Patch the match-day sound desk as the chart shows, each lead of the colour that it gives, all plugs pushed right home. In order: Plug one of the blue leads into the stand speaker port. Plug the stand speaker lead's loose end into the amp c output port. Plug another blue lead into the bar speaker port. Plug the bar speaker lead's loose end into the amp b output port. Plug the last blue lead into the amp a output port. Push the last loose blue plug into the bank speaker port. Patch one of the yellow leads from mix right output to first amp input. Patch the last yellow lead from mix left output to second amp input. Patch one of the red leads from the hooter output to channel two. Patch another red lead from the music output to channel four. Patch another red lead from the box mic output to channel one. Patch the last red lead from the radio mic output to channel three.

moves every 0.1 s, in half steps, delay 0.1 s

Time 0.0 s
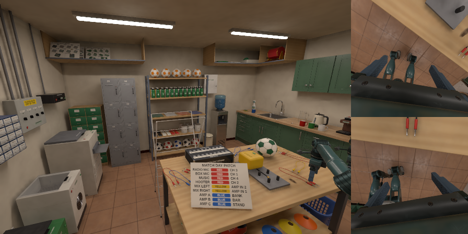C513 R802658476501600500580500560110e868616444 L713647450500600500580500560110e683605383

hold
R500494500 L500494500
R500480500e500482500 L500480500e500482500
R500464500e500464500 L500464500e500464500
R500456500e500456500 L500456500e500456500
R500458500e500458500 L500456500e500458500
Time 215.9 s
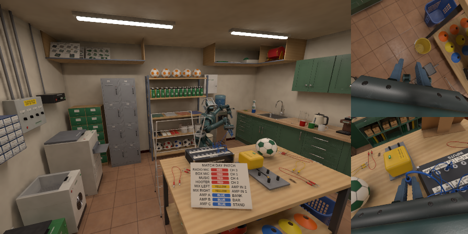C513 R662651646508560420401499490013e609661730 L748657871538590480453500411032e723627956

R483498488500506500500
R466498476500510500500
R450496466500514500500
R438496459500518500500
R433498456500520500500
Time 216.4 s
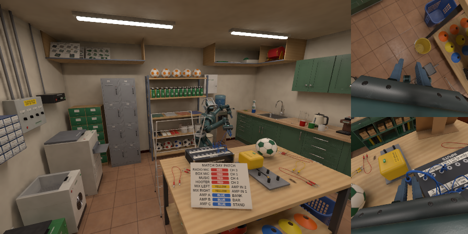C513 R653651640500560420400499499013e610660730 L748657871538590480453500411032e723627956

R432502453499518502500
R433508456499516502500e503488497
R438514459500514500500e496486501 Le498496499
R444520461498512499500e497490501
R454526467500510500500e502498501
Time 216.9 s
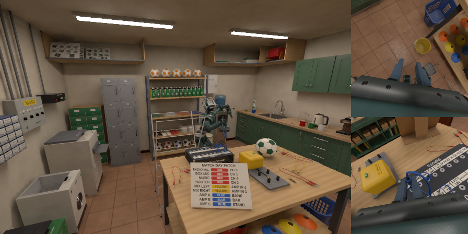C513 R635653628488560421401499514013e612657729 L748658872538590480454500411032e723626956

R467534474502506501500e506496500
R480544478506504500500e506494500 Le500502500
R489550483509504499500e511494499
R493548489510504497500e508498501
R498546495507502498500
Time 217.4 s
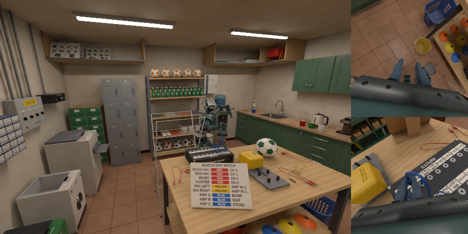C513 R628664622484564425402498520013e614656729 L748657871538590480453500411032e723626956

R501542498507500498500
R500534500
R502524501504500499500
R500514500
hold
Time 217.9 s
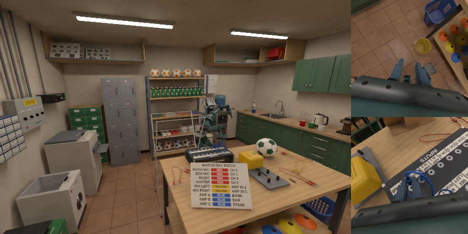C513 R628673621484568428402498520013e614658729 L748657871538590480453500411032e723626956

hold
hold
R502508501
R506518502497500501500
R506520502
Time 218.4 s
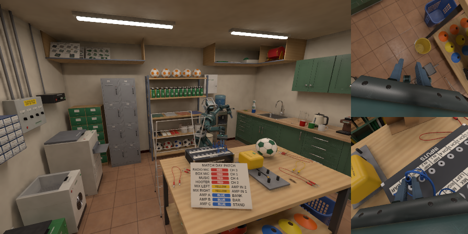C513 R628675621484567428402498520013e612659729 L748657871538590480453500411032e723626956

R506520502497502501500
R504516501
R502514501
R500514500
R500512500
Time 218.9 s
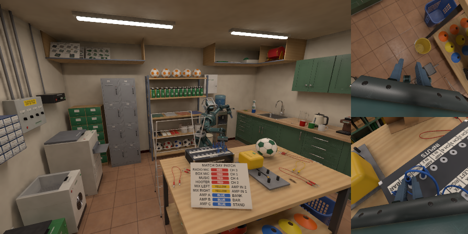C513 R629680622483566427402498521013e610660730 L748657871538590480453500411032e723626956

R500510500
hold
hold
R501498503502500501500
hold
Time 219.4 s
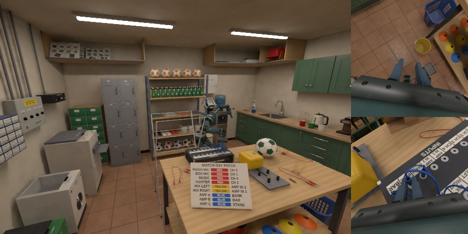C513 R629681621483566427402498521013e610660730 L748657871538590480453500411032e723626956

hold
R499506504
R497514503
R497522501
R496524499
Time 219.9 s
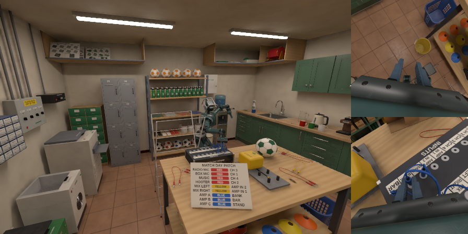C513 R629683622483565426402498521013e609660730 L748657872538590480453500411032e723626956

R497530497
R495528496
R495532496
R495538496
R495542496
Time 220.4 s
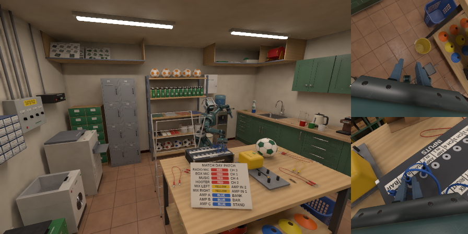C513 R629686621484565426402499520013e608661730 L748658872538590479453500411032e723626956

R495536496
R495526496
hold
hold
R496514501
R497504503506502502513
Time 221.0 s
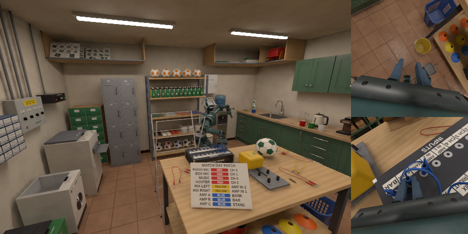C513 R629687621484565426402499520013e608661730 L748658872538590479453500411032e723626956

R498502506
hold
hold
R500498500500500500500
R501494504
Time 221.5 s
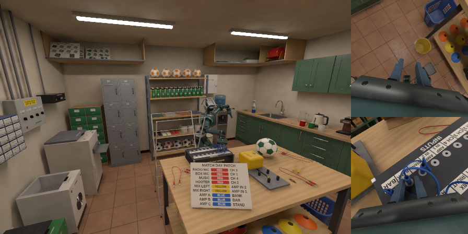C513 R628687622483567427402497521026e608661730 L748657871538590480453500411032e723626956

R502486511
R505470523504500499500
R508456530509500499500
R508446532512498496500
R510446531517496495506
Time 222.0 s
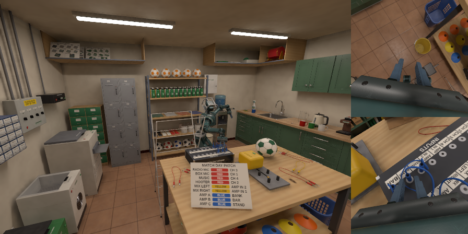C513 R630679627483570430402497521026e605659731 L748657871538590480453500411032e723626956

R518444534514490496500
R531446538511484498500
R545448541507478498500
R561452542503472499500
R570456541499470497500
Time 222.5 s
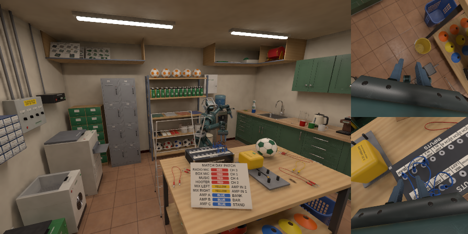C513 R639664638495577436400499506032e607657730 L748657871538590480454500411032e723626956

R573460540499470497500
R557472530500478500500
R536484519500486500500
R514494507
R503498503
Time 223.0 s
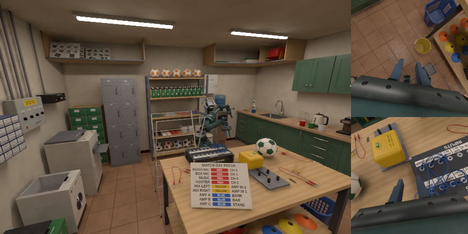C513 R653656646509577436401500486032e609657730 L748657871538590480453500411032e723626956

hold
hold
hold
R500492500e499490502 L500490500
R500476500500498500500e498474499 L500474500e503480499
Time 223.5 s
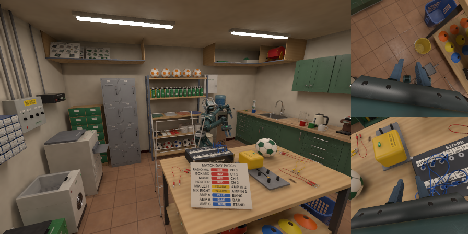C513 R653655646509577436401500486032e609656730 L748657871538590480454500411032e723625956

R500460500e500460500 L500460500e503466499
R498450499e504456499 L500452500e501456498
R500448500e509456499 L500450500e499454497
R501456498e504458499 L500456500e498458499
R501460498e500462500 L500462500e500462500
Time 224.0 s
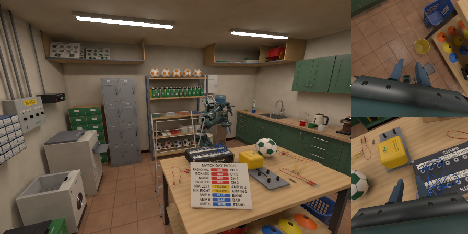C513 R653643646510577436401500485032e611644730 L748644871538590480453500412032e723614955

R500462500e498462499 L500462500e500462500
R500472500e491464501 L500470500e501464503
R500486500e489476502 L500486500e501478503
hold
hold
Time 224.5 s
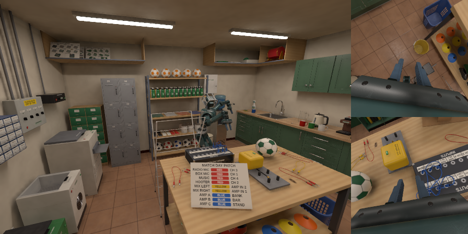C513 R653637646510577436401500485032e609637730 L748638871538590480453500411032e723607956

hold
hold
hold
R500500500 B503504503
B508512508
B513520513
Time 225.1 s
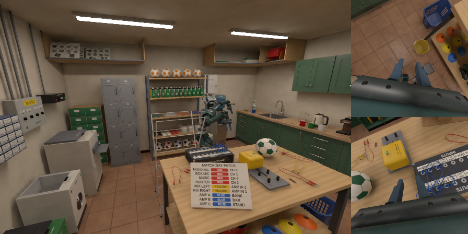C513 R655637647510577437401500484032e613637731 L748638873539590480454500411032e724607958

B517526517
B519529520
B518528520
B516525517
B513519513
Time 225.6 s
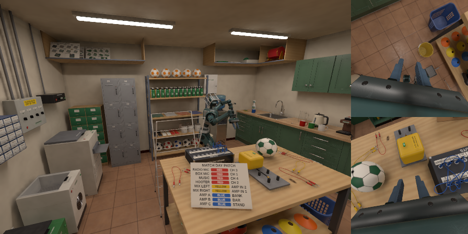C513 R685637659514577437403500477032e636637740 L762638891540590483460500408032e732607974

B508511508
B505504503
B511502502
B524504504
B538507508
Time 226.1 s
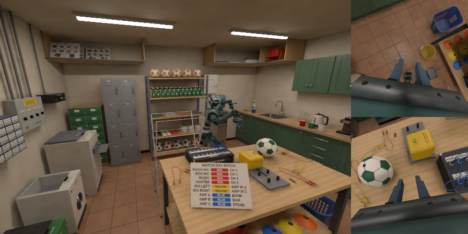C513 R696636663516576438403500475032e647637742 L768637896541590484462500407032e738607978

B549509510
B555510511
B557511511
B553511510
B545509509
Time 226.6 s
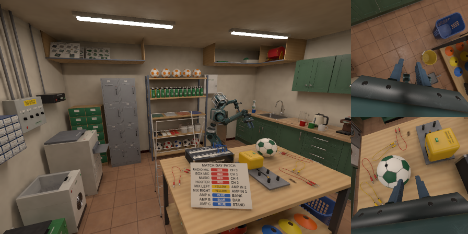C513 R734637662518577438404500471032e682637739 L797638898541590485466500406032e763607978

B534506507
B521504504
hold
hold
hold
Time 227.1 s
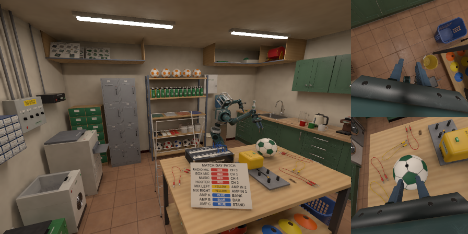C513 R751637662519577439405500470032e694637738 L810638899541590486468500405032e772607979

hold
hold
hold
hold
hold
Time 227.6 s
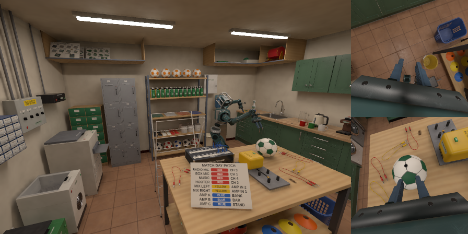C513 R750637662519577439405500470032e694637738 L809638899541590486468500405032e772607979

R513514509500496500496
R527528521500492500500
R543546534500488500500
R558560544500484500500
R567568549500482500500
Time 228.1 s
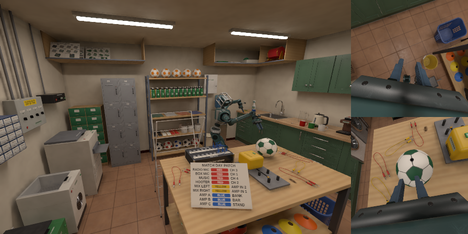C513 R760646669525576440408500461028e689638738 L809638899541590486468500405032e772607979

R569572553500480500500
R571574554500480500500
R575576556499480497500
R575578558499478497500
R575580558498478499500
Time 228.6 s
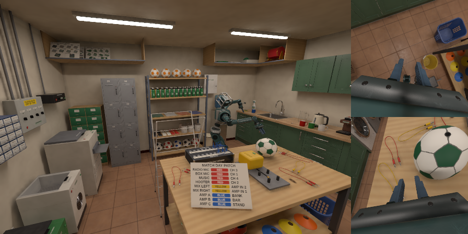C513 R780667684537576446417500444028e690641738 L809638899541590486468500405032e772607979

R570578551498480499500
R564576541498482499500
R553574519499488497500
R541574499498492499500
R527560487
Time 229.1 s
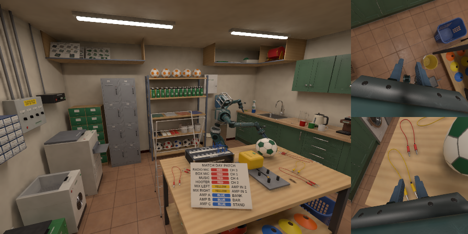C513 R796689693544574450426500433028e698649739 L809638899541590486468500405032e772607979

R516544486
R506524492
R500506496
hold
R500498500
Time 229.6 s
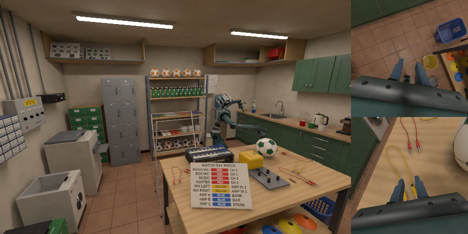C513 R798695690545574450426500433028e701651739 L809638899541590486468500405032e772607979

hold
hold
R508514493501496498500
R520530484501494498500
R531544476500492500500
R536550474500490500500
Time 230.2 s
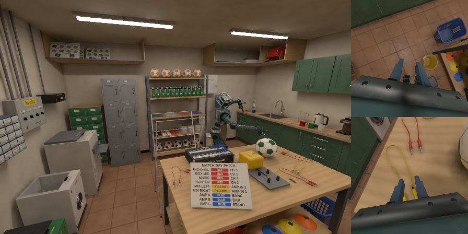C513 R802701687547574453429500430028e706654740 L809638899541590486468500405032e772607979

R530550477500492500500
R520542484499494497500
R512534490
R505528496500498500500
R502520496
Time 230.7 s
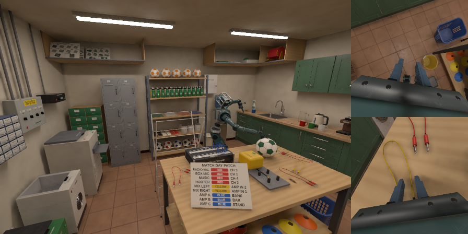C513 R807712684550574455433501426028e713660743 L809638899541590486468500405032e772607979

R501514498
R500508500
hold
R500500500
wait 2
R500504500
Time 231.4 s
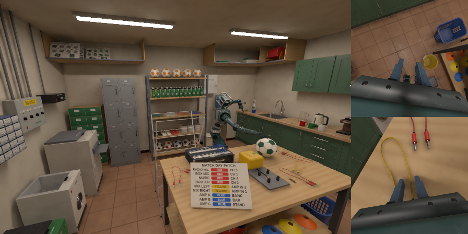C513 R807714683550574455433501426028e714660743 L809638899541590486468500405032e772607979

R500506500
R500506500
hold
hold
R500504500500500500472
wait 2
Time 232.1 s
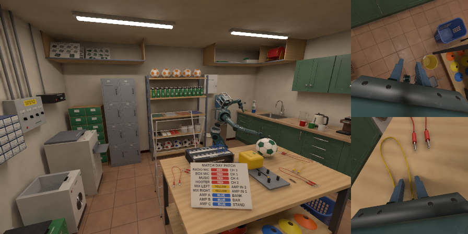C513 R807714683550574455433500426023e714661743 L809638899541590486468500405032e772607979

hold
hold
hold
hold
hold
